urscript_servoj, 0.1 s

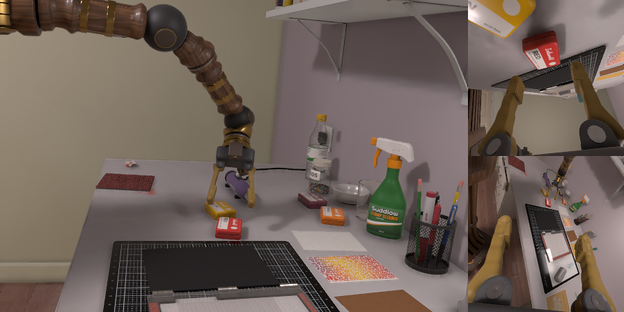R joints 142 50 31 120 14 -42 51, 377 -102 388, -9 91 -40, 89 26 38, 100. L joints 93 44 -30 56 68 -78 28, 397 569 70, 31 -57 -76, 88 48 0, 75. Torso joints 434. Camera 918 -314 392, -50 84 -21, 85 52 8
servoj([2.4866, 0.8785, 0.5380, 2.1026, 0.2415, -0.7362, 0.8950]) # right
rq_move(0) # right
servoj([1.6315, 0.7615, -0.5259, 0.9760, 1.1883, -1.3683, 0.4937]) # left
rq_move(63) # left
set_torso([0.434])

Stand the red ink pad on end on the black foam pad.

servoj([1.6013, 0.7613, -0.5038, 0.9550, 1.1956, -1.3626, 0.4986]) # left
